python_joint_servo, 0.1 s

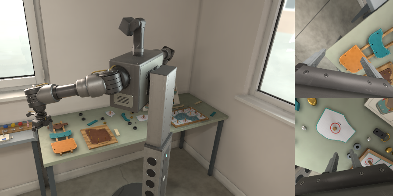R joints 17 90 -89 126 -26 -33 -78, 117 -485 90, -6 0 -100, 5 -100 0, 36. L joints 75 27 -97 70 -73 -8 133, 577 259 132, 0 0 -100, 0 -100 0, 110. Torso joints 841. Base. Camera -482 1143 970, 34 -85 -41, -92 -39 5
right.servo_j([0.303, 1.572, -1.556, 2.206, -0.454, -0.583, -1.361])
right.gripper.move(0.036)
left.servo_j([1.307, 0.466, -1.692, 1.226, -1.266, -0.141, 2.324])
left.gripper.move(0.110)
torso.move(0.841)
base.move(0.000, 0.000, 0.000)

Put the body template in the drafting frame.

right.servo_j([0.372, 1.487, -1.476, 2.174, -0.593, -0.602, -1.268])
left.servo_j([1.307, 0.467, -1.691, 1.228, -1.266, -0.141, 2.324])
